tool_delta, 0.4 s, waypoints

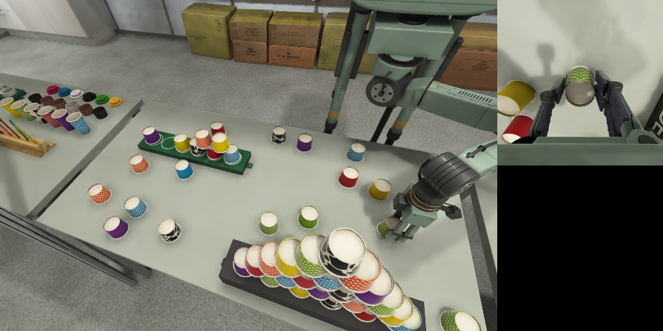R 371 654 277, 0 100 0, -34 0 -94, 51. Base. Camera 1517, -5 78 62, 100 7 0

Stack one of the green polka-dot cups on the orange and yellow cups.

R360473452500500500499 B500500500
